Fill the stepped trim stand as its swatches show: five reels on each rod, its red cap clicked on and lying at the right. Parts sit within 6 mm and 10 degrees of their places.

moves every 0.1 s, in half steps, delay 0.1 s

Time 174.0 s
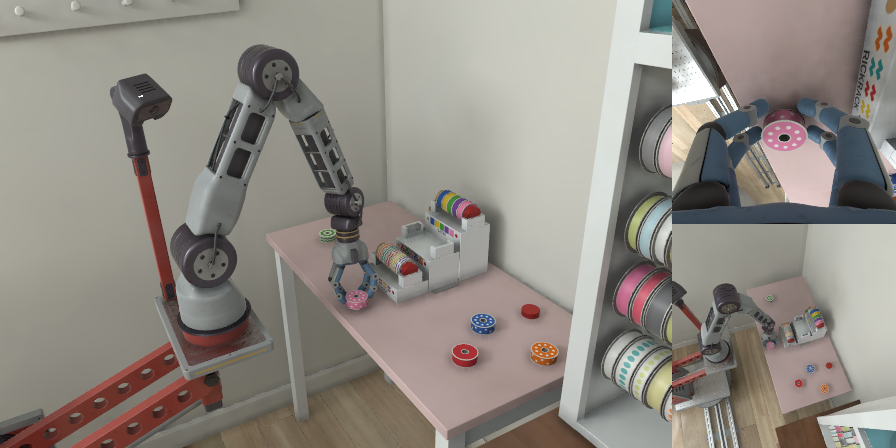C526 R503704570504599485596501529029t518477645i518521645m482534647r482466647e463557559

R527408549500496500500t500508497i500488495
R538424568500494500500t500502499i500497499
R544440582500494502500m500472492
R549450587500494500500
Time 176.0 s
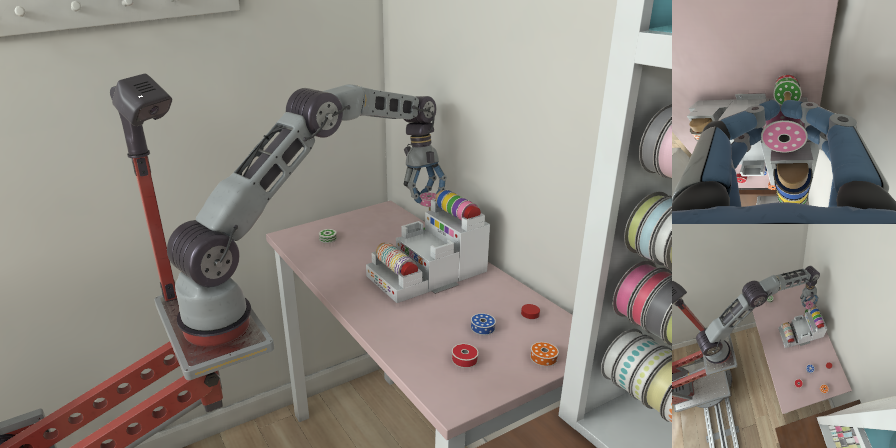C526 R559671644506599485589502545001t518488641i518505640m482533646r482467646e486590592

hold
hold
hold
hold
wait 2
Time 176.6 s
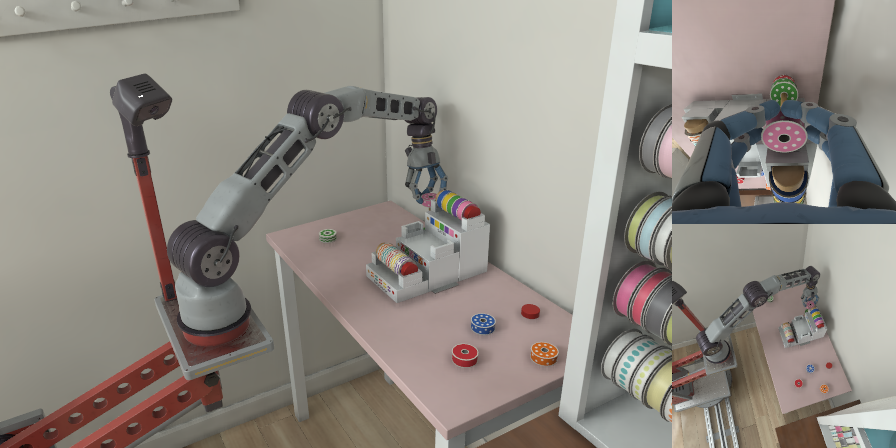C526 R560672645506599485589501545001t518488641i518505640m482533646r482467646e486591593

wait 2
R500502500
R498506502
R498508502
R498508502
R500508500
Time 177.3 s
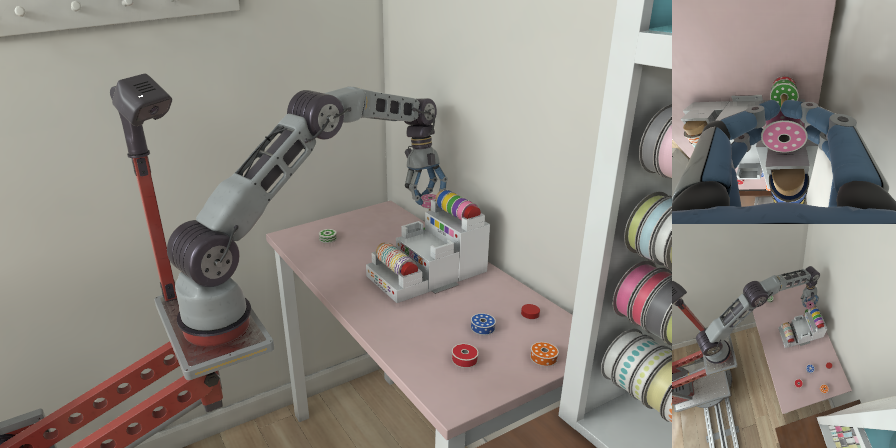C526 R560673645506599485589501545001t518488641i518505640m482533646r482467646e486591593

R500508500
R500508500
R500508500
R500506500
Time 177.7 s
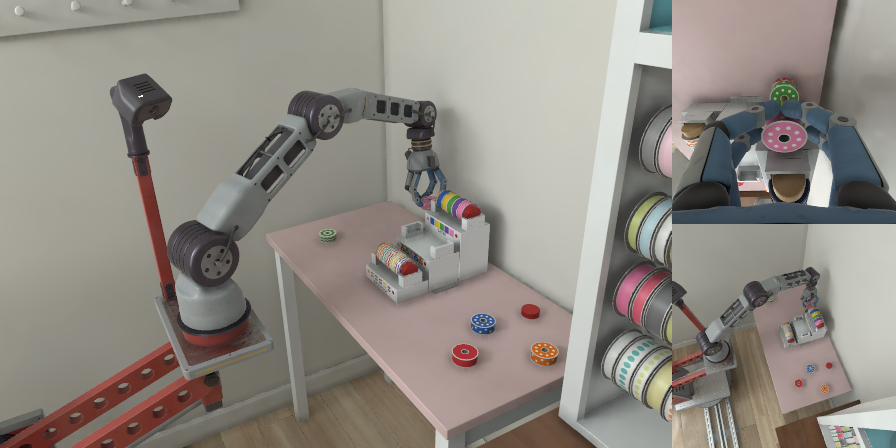C526 R560675645506599485589501545001t518488641i518505640m482533646r482467646e486591593

R500504500
hold
hold
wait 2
R500508500
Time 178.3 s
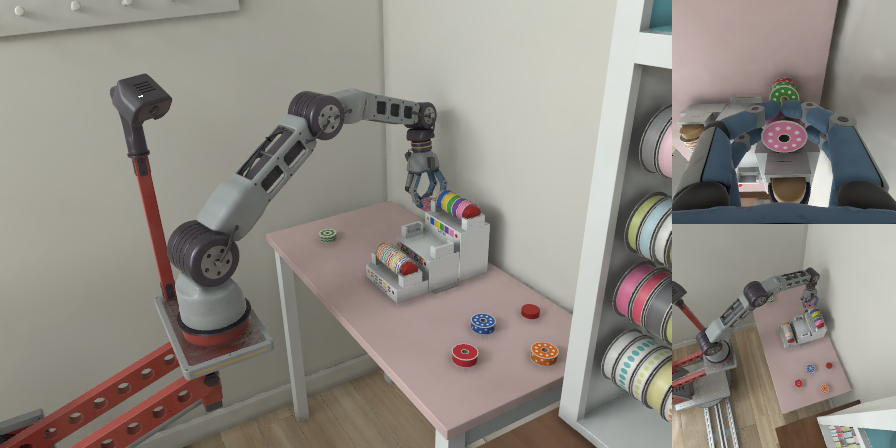C526 R560675645506599485589501545001t518488641i518505640m482533646r482467646e486592593

R500518500
R500538500
R500552500
R500564500
